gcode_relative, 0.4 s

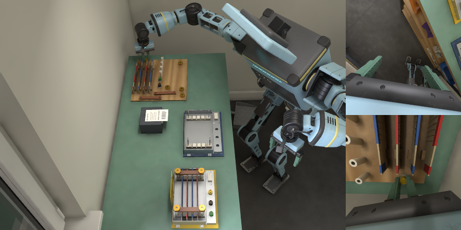R 368 -727 32, 0 -1 -100, 89 -46 0, 17. L 429 317 201, 0 0 -100, 0 -100 0, 110. Base. Camera 1243 714 1445, -38 -53 -76, -76 64 -7

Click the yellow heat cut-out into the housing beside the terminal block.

T1 G91 G1 X-0.4 Y0.8 Z46.3 A0.0 B0.0 C0.0 S0.0
